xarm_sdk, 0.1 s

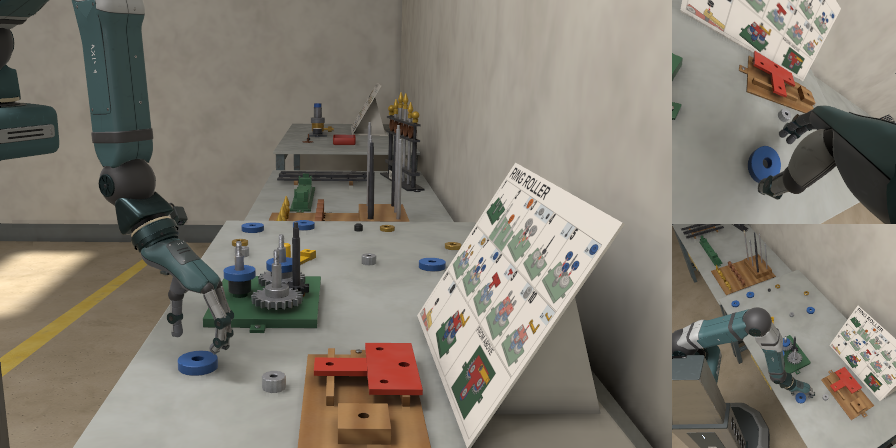R 26 -478 50, 0 0 -100, -10 -99 0, 68, tips 15 5 125, 24 89 126, 6 88 125. Base. Camera -705 -1114 437, 85 48 -23, 50 -87 1
arm.set_servo_cartesian([25.7, -478.0, 49.9, -179.9, 0.0, -6.0])
arm.set_gripper_position(606)
arm.move_thumb(15.1, 5.0, 124.7)
arm.move_index(24.1, 88.5, 125.7)
arm.move_middle(6.3, 88.3, 125.5)
base.move(0.0, 0.0, 0.0)

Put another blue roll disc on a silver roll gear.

arm.set_servo_cartesian([25.1, -477.8, 29.7, -179.9, 0.1, -6.0])
arm.set_gripper_position(605)
arm.move_thumb(15.2, 5.1, 124.7)
arm.move_index(24.1, 88.4, 125.8)
